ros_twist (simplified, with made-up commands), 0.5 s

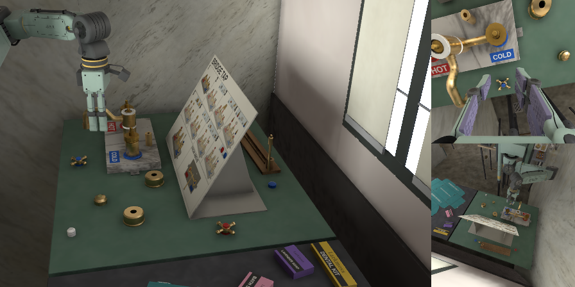R 506 101 896, 0 0 -100, -23 -97 0, 44. Base. Camera 503 -1125 1456, 22 86 -46, 97 -24 2

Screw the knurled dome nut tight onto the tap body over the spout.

twist: {linear: {x: -0.012, y: -0.154, z: -0.040}, angular: {x: 0.01, y: 0.00, z: 1.10}}
gripper: {position: 0.044}
cmd_vel: {linear: {x: 0.000, y: 0.000}, angular: {z: 0.000}}
